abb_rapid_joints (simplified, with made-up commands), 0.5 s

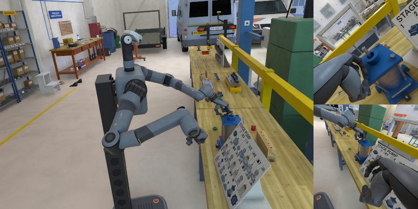R joints -36 48 41 131 100 -81 -12, 331 -382 283, -17 38 -91, 91 42 1, 11, tips 17 28 107, 26 65 108, 6 44 75, -13 40 67. L joints 59 35 -70 92 32 -59 60, 653 -14 223, 7 -2 -100, -95 31 -8, 4, tips 16 -31 107, 25 -59 109, 6 -44 74, -13 -41 66. Torso joints 802. Base. Camera 34 -1383 933, 11 92 -38, 99 -15 -7
T_ROB_R: MoveAbsJ [-35.9,48.2,40.8,131.0,99.7,-81.3,-12.3], v10, fine, tool0;
T_ROB_R: g_MoveTo 10.6;
T_ROB_R: Set_thumb [17.1,27.6,107.3];
T_ROB_R: Set_index [25.7,65.5,108.4];
T_ROB_R: Set_middle [5.6,44.0,74.7];
T_ROB_R: Set_ring [-13.1,40.4,66.6];
T_ROB_L: MoveAbsJ [59.0,34.9,-69.5,91.7,32.0,-59.1,59.9], v10, fine, tool0;
T_ROB_L: g_MoveTo 4.0;
T_ROB_L: Set_thumb [16.4,-31.2,107.2];
T_ROB_L: Set_index [25.1,-59.3,108.8];
T_ROB_L: Set_middle [5.6,-44.0,73.9];
T_ROB_L: Set_ring [-13.2,-40.6,66.0];
Set_torso [801.6];
Set_base [0.0,0.0,0.0];

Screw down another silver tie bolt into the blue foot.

T_ROB_R: MoveAbsJ [-35.9,48.2,40.5,131.0,99.5,-81.1,-12.3], v10, fine, tool0;
T_ROB_R: g_MoveTo 11.0;
T_ROB_R: Set_thumb [17.7,27.2,107.3];
T_ROB_R: Set_index [25.2,65.2,108.2];
T_ROB_R: Set_middle [5.6,44.1,74.3];
T_ROB_R: Set_ring [-13.2,40.4,66.7];
T_ROB_L: MoveAbsJ [61.1,12.9,-66.1,72.4,20.3,-97.8,103.1], v200, fine, tool0;
T_ROB_L: g_MoveTo 2.6;
T_ROB_L: Set_thumb [17.5,-32.4,107.1];
T_ROB_L: Set_index [25.3,-58.9,108.8];
T_ROB_L: Set_middle [5.6,-44.0,74.8];
T_ROB_L: Set_ring [-13.2,-40.6,67.0];
Set_torso [803.2];
